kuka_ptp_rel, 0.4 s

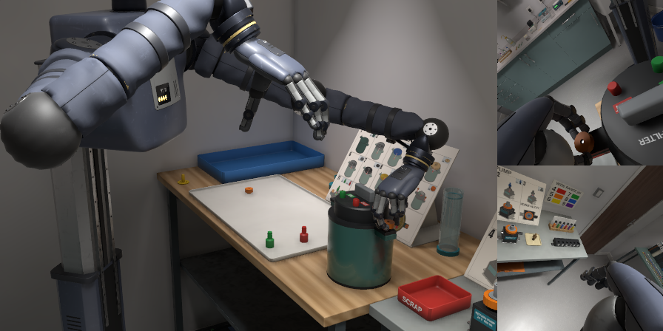R joints 75 68 -43 129 -105 99 -128, 448 -279 1361, 0 0 -100, 100 0 0, 96, tips 15 -12 123, 21 106 124, 4 106 125, -13 107 122, -28 104 102. L joints 64 16 -59 35 91 -97 -115, 586 169 1037, 0 0 -100, 63 77 0, 23, tips 12 -28 124, 25 -67 126, 6 -65 125, -10 -43 56, -22 -42 51. Torso joints 922. Base. Camera 667 -1116 1578, -29 91 -31, 95 31 -1

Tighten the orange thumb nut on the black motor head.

R: PTP_REL {A1 -0.14, A2 0.16, A3 0.02, A4 -0.13, A5 0.01, A6 -0.22, A7 -0.20}
L: PTP_REL {A1 0.31, A2 -0.72, A3 0.04, A4 -1.47, A5 0.01, A6 -0.14, A7 -0.33}
L: GRIP(32.7)
L: SET_thumb({thumb_x 0.6, thumb_y 4.7, thumb_z 0.1})
L: SET_index({index_x -0.9, index_y -3.8, index_z 0.1})
L: SET_middle({middle_x -0.2, middle_y -6.0, middle_z 0.5})
L: SET_ring({ring_x 0.8, ring_y 2.5, ring_z 5.0})
L: SET_little({little_x -0.6, little_y 0.2, little_z 3.3})
SET_base({forward -0.1, left 0.0, turn_left 0.05})
